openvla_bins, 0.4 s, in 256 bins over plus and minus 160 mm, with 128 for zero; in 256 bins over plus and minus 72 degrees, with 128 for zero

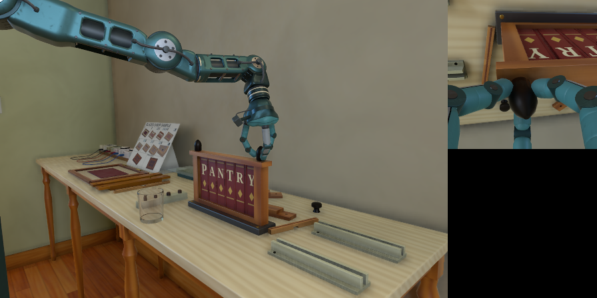R 109 12 896, 6 93 37, -21 -35 91, 22, tips 0 -20 151, 17 10 151, -16 9 151. Base. Camera 364, -2 -99 -13

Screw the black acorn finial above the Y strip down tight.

127 128 128 141 217 140 12 128 128 128 128 128 128 128 128 128 128 128 128
